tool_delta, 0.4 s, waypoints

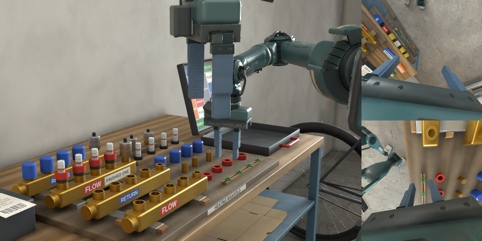R 117 377 1198, 0 100 0, -93 0 38, 34. L 33 118 607, 0 100 0, 20 0 -98, 110. Base. Camera 480, 0 24 97, 100 0 0

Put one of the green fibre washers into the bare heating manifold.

R483503526499499522500 L500500500
